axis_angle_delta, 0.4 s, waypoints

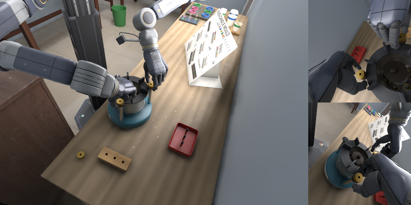R 479 -70 168, 0 1 -100, -45 89 1, 19, tips 15 23 124, 15 71 125, 7 43 74, -10 40 66, -22 40 59. L 459 77 168, 0 -1 -100, -100 6 0, 20, tips 15 -23 124, 15 -71 125, 6 -43 74, -10 -41 66, -21 -38 59. Base. Camera 847 -221 649, -48 41 -77, 55 83 10

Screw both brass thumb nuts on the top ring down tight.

right position: 0.1 0.0 -0.1; rotation: -0.01 -0.01 1.00 37.6; gripper: 1.9; thumb: 0.0 0.0 0.0; index: 0.0 0.0 0.0; middle: 0.0 0.0 0.0; ring: 0.0 0.1 0.0; little: 0.1 -0.1 0.1
left position: 0.1 -0.1 0.1; rotation: 0.00 0.00 1.00 38.1; gripper: 2.0; thumb: 0.0 -0.1 0.0; index: 0.0 0.0 0.0; middle: 0.0 0.0 0.0; little: 0.1 0.0 -0.1
base: 0.0 0.0 0.0
